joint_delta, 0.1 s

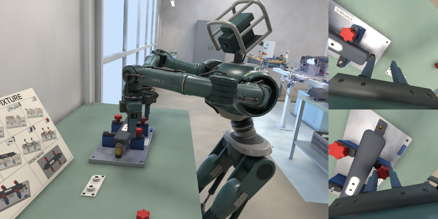R joints 105 17 -103 92 -76 81 135, 452 -22 106, -1 0 -100, -89 -46 1, 29. L joints 103 41 -99 83 100 -91 -134, 530 234 139, 0 0 -100, -8 100 0, 43. Torso joints 358. Base. Camera 622 1113 482, -22 -94 -28, -98 21 7

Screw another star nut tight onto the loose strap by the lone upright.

R500502499501500499509471 L501501500500500499511500 B500500500
